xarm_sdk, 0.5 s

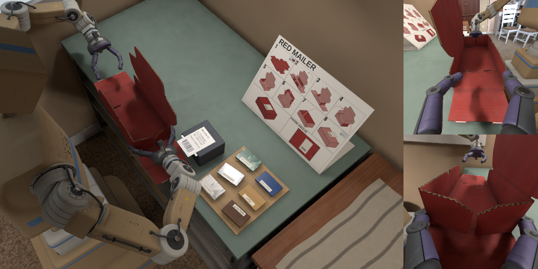R 371 -44 794, 1 97 -24, 100 -1 1, 126, tips 0 -79 142, 0 88 136. L 404 275 854, 1 -95 -31, -100 -1 -1, 77, tips 0 71 146, 0 -23 148. Base. Camera 108 -765 1985, 30 44 -84, 82 -57 0
right.set_servo_cartesian([371.2, -44.3, 794.4, 178.3, -75.9, 91.1])
right.set_gripper_position(850)
right.move_thumb(0.0, -78.8, 142.2)
right.move_index(0.0, 87.6, 136.0)
left.set_servo_cartesian([403.9, 274.8, 854.2, -177.5, -72.0, -91.8])
left.set_gripper_position(521)
left.move_thumb(0.0, 70.8, 145.6)
left.move_index(0.0, -23.1, 148.0)
base.move(0.0, 0.0, 0.0)

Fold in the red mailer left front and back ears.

right.set_servo_cartesian([383.7, -67.9, 793.5, 180.9, -76.3, 83.6])
right.move_thumb(0.0, -45.6, 150.5)
right.move_index(0.0, 41.6, 149.0)
left.set_servo_cartesian([443.5, 247.3, 853.6, -178.1, -71.8, -95.7])
left.set_gripper_position(515)
left.move_index(0.0, -22.8, 147.9)
base.move(-14.8, -8.4, 4.4)
